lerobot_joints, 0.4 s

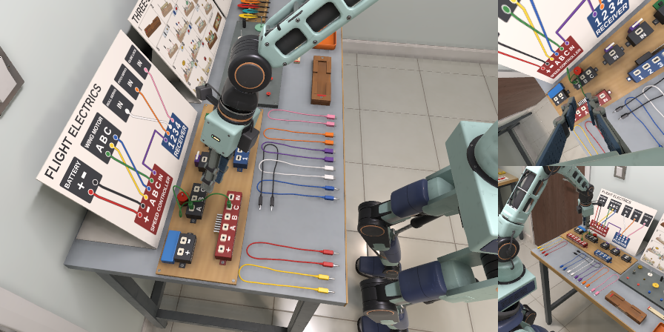R joints 6 34 14 99 1 32 28, 611 85 142, 26 16 -95, -37 -89 -26, 24. Torso joints 358. Base. Camera 478 473 764, 8 -57 -82, -99 -13 -1
{"j1.pos": 6.2, "j2.pos": 33.7, "j3.pos": 13.9, "j4.pos": 98.8, "j5.pos": 0.9, "j6.pos": 32.2, "j7.pos": 27.8, "grip.pos": 17, "t1.pos": 357.6, "forward.pos": 0.0, "left.pos": 0.0, "turn_left.pos": 0.0}

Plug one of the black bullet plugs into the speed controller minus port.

{"j1.pos": 16.0, "j2.pos": 35.8, "j3.pos": 19.6, "j4.pos": 95.7, "j5.pos": 9.3, "j6.pos": 43.3, "j7.pos": 28.3, "grip.pos": 17, "t1.pos": 356.8, "forward.pos": 0.1, "left.pos": 0.0, "turn_left.pos": 0.0}
